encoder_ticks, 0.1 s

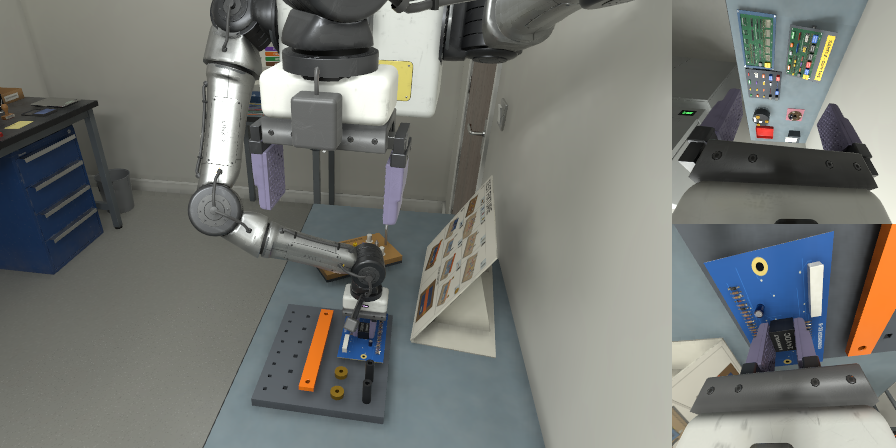R joints 31 6 -111 88 28 -73 -80, 160 49 50, 0 -1 -100, 8 -100 1, 25. L joints 110 19 -107 74 -69 85 -128, 609 89 607, 0 0 -100, 0 100 0, 94. Torso joints 749. Base. Camera 948 179 779, -84 -21 -50, -24 97 0
2398,2119,782,3048,2364,1222,1139,25,3302,2263,827,2895,1266,3020,590,94,749,0,0,2048

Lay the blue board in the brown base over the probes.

2400,2121,785,3060,2364,1212,1146,17,3302,2263,827,2895,1266,3020,590,94,749,0,0,2048
